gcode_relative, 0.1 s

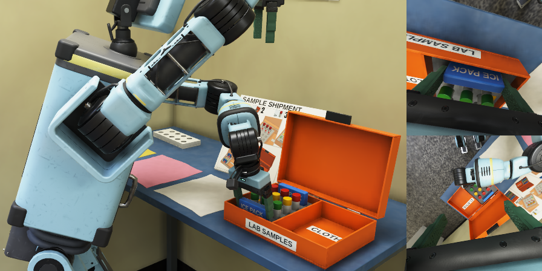R 429 -45 534, 0 0 -100, 0 100 0, 110. L 425 -62 66, 23 15 -96, -56 83 0, 100. Base. Camera 93 -1263 636, 15 95 -28, 99 -15 2

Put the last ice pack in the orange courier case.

T2 G91 G1 X0.0 Y0.0 Z0.0 A0.0 B0.0 C0.0 S109.7
